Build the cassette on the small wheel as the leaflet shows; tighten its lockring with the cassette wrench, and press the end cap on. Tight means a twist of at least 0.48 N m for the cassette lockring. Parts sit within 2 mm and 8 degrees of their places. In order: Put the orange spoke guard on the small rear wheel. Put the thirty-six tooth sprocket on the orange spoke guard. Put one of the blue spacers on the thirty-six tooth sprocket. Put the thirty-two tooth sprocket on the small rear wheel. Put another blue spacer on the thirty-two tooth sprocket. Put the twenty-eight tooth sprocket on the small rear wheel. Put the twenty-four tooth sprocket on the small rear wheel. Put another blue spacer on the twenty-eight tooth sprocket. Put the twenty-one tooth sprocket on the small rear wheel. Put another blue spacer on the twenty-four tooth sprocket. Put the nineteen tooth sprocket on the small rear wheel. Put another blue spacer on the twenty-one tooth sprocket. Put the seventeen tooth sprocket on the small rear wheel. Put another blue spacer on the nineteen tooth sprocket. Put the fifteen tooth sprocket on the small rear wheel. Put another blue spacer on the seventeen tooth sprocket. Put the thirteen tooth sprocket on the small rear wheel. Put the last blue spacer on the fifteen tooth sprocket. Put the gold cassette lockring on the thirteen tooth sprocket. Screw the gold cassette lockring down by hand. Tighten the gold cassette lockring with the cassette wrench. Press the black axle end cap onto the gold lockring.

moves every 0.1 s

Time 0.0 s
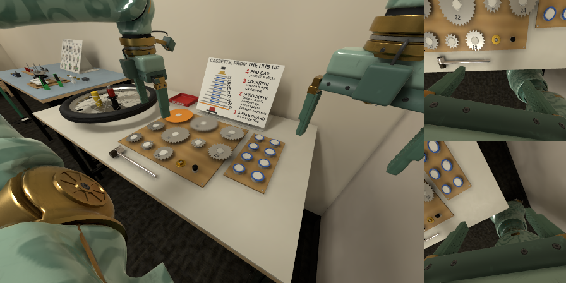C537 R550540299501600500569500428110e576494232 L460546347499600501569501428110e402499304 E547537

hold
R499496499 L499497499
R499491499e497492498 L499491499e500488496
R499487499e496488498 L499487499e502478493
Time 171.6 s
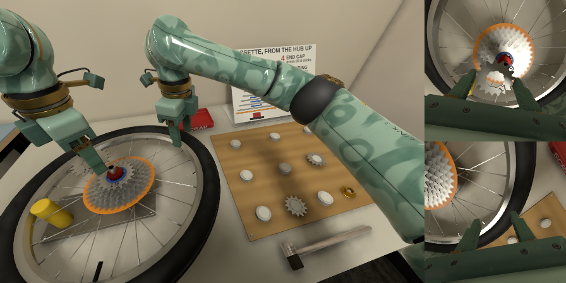C543 R483574334499600500525500597057e551538319 L437566303499600500582500443071e387508252 E486543

R549516534500500499503 L517519503
R538513526 L506522501
R524508516 L501517500
R511503507 L500508499
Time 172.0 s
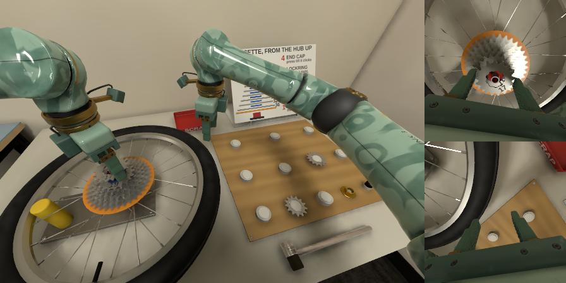C543 R499580345500600499525501597060e564544319 L442574304500600500582500443071e388512257 E486543

R503500501
hold
hold
hold
hold
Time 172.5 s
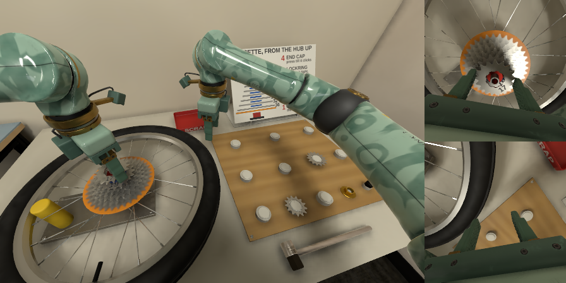C543 R500580346500600500525500597060e564544320 L442575304500600500582500443071e388512257 E486543

hold
L500500500
L500501500
L500503500
L500504500
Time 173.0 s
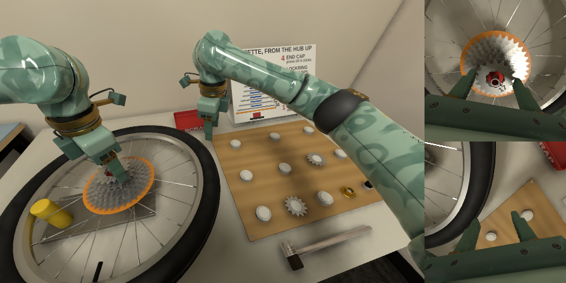C543 R500580346500600500525500597060e564544320 L442576304500600500582500443071e388513257 E486543

L500504499
L500504499
L500504499
L500505499
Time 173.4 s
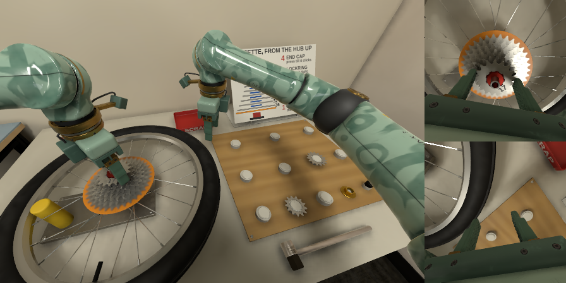C543 R500580346500600500525500597060e564544320 L442578304500600500582500443071e388514258 E486543

L500505499
L500503499
hold
hold
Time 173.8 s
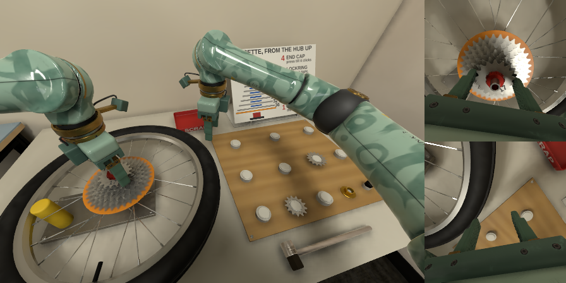C543 R500580346500600500525500597060e564544319 L442579304500600500582500443071e388515258 E486543

R513503509 L500500499500500500511
R527508519 L500497500
R542512528 L501485500
R550514533e526518494 L503472500
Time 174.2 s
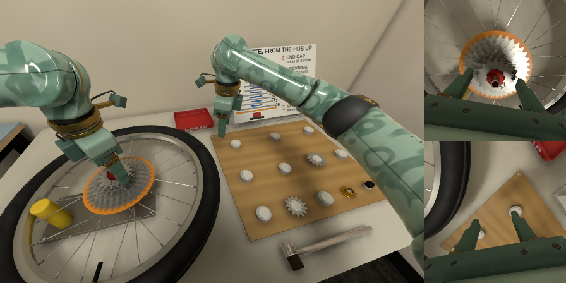C543 R512584355500600499525500597060e570547319 L442575304500600500582500443082e388514257 E486543

R554515536 L512466502
R554516537501500500500 L525470505
R554515538 L542485509
R552514535 L556501512
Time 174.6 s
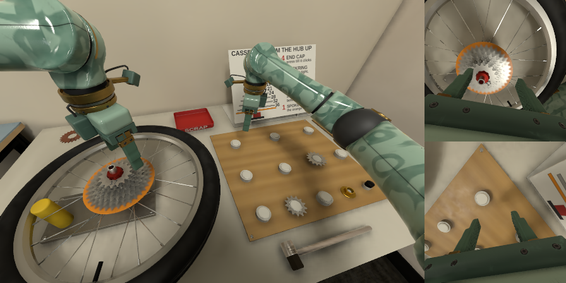C543 R534590370500600499525501597060e578553317 L455566308500600500582500443082e396506261 E486543

R542511528 L562513514
R529509519 L562518514
R514504510 L561521513
L561522512501500500500
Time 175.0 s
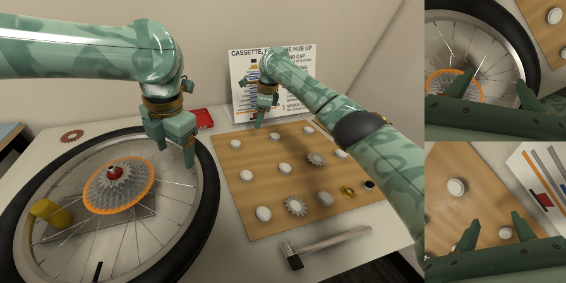C543 R544594377500600499525501597060e579555316 L480573314500600499582500443082e417507275 E486543

L559523512
L556522512e552515515
L545518510
L532512507
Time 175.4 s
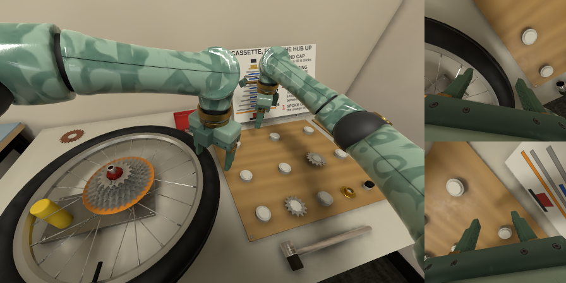C543 R544594377500600500525500597060e579555316 L499581318499600499582500443082e439513283 E486543

L517506503
hold
hold
hold
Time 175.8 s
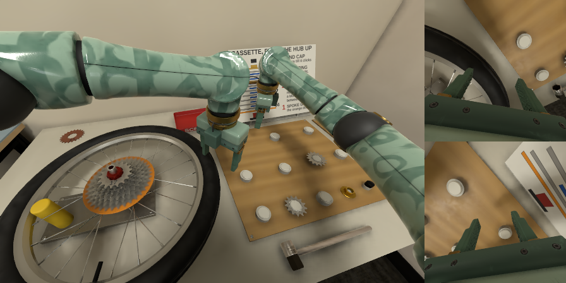C543 R544594377500600500525500597060e579555316 L504583320500600500582500443082e443515284 E486543

hold
hold
B500496500
B500489500
B500480500
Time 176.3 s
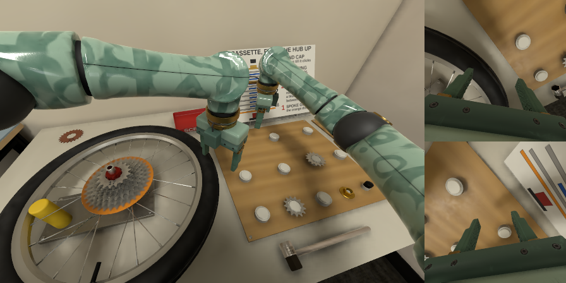C543 R544593377500600500525500597060e580555316 L504582320500600500582500443082e444515284 E486543

B500472500
B500464500
R501499500 B500458500
B500452501
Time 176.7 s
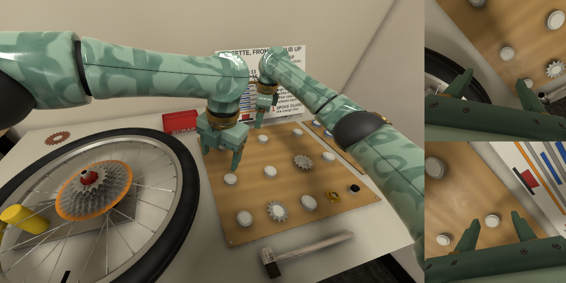C543 R544593377500600500525500597060e579555316 L504583320500600500582500443082e443515284 E486543

B500446501
B500442500
B500440500
B500438500
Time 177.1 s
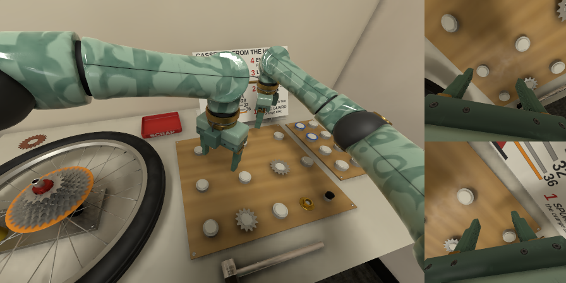C543 R544594377500600500525500597060e579555316 L504583320500600500582500443082e443515284 E486543

B500438500
B500439500
B500441500
B500444501
